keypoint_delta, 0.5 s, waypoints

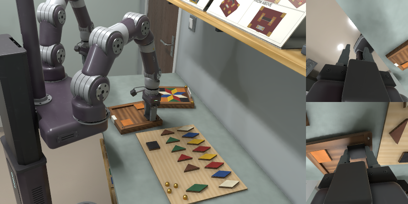R 30 713 1167, 0 100 0, 46 0 -89, 49. L -318 597 1453, 1 100 1, 82 -1 -57, 42. Base. Camera 756, 3 48 88, 100 -6 0

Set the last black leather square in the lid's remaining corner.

R501496500493499514506499487 L500500500500500500500500500 B500500500
